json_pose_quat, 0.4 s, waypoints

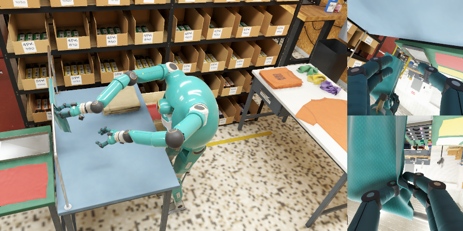R 782 -38 1158, 89 -38 -25, 36 93 -11, 0, tips 0 -8 146, 12 4 147, -12 4 147. L 577 88 1017, 60 -63 -50, 51 78 -38, 44, tips 0 31 145, 12 -30 147, -12 -30 146. Base. Camera 727 1341 2279, -33 -68 -65, -93 36 10
{"right": {"position": [0.782, -0.038, 1.158], "rotation": [0.590, 0.112, 0.784, -0.157], "gripper": 0.000, "thumb": [0.000, -0.008, 0.146], "index": [0.012, 0.004, 0.147], "middle": [-0.012, 0.004, 0.147]}, "left": {"position": [0.577, 0.088, 1.017], "rotation": [0.405, 0.157, 0.851, -0.295], "gripper": 0.044, "thumb": [0.000, 0.031, 0.145], "index": [0.012, -0.030, 0.147], "middle": [-0.012, -0.030, 0.146]}, "base": [0.000, 0.000, 0.000]}

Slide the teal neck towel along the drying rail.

{"right": {"position": [0.782, -0.025, 1.158], "rotation": [0.591, 0.105, 0.785, -0.152], "thumb": [0.000, 0.020, 0.129], "index": [0.012, -0.016, 0.135], "middle": [-0.012, -0.019, 0.135]}}
